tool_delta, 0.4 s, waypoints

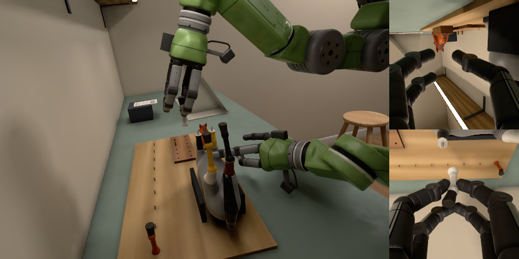R -55 134 454, -35 94 -7, 18 -1 -98, 6, tips 19 -12 146, 18 10 146, -18 5 145, -18 -5 145. L 84 281 520, -62 22 75, -78 -8 -62, 21, tips 18 4 145, 18 -33 147, -18 -33 146, -18 108 124. Base. Camera 359, -5 38 92, 99 12 0

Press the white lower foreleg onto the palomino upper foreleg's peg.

R551479471500502500494t500515493i500476488m500479488r500519489 L512498502502501491501t500500500i500500500m500500500r500498502 B500500500
